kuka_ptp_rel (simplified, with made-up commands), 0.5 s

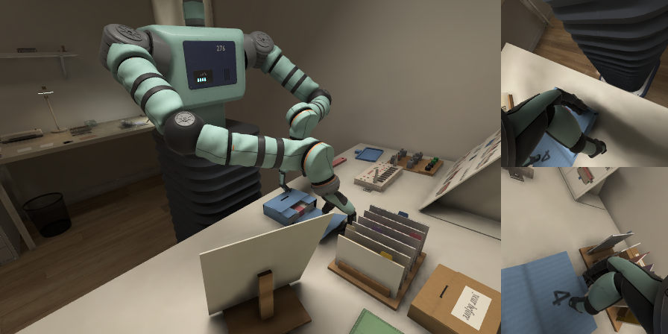R joints 57 12 -64 58 59 -67 54, 521 13 23, -19 -9 -98, 89 40 -21, 27, tips 13 20 105, 18 59 105, 3 59 105. L joints 42 34 -61 108 87 -101 -5, 339 93 62, 15 42 -90, 26 86 44, 60, tips 13 -3 104, 18 -76 105, 3 -75 105. Torso joints 334. Base. Camera 749 -455 422, -69 60 -41, 68 73 -6

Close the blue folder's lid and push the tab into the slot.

R: PTP_REL {A1 -4.92, A2 4.11, A3 -1.16, A4 9.45, A5 -13.10, A6 6.25, A7 6.58}
R: GRIP(25.1)
L: GRIP(62.9)
